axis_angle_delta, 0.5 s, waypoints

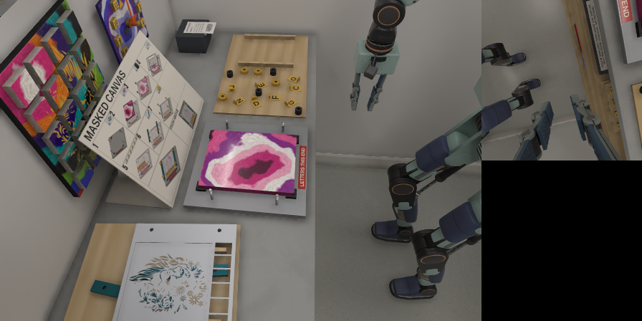R 394 -59 104, -1 0 -100, 100 -4 0, 32. Base. Camera 617 710 799, 11 -61 -78, -99 -11 -6

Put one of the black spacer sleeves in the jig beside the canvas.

position: -0.1 0.1 0.0
base: 5.1 -1.4 0.0
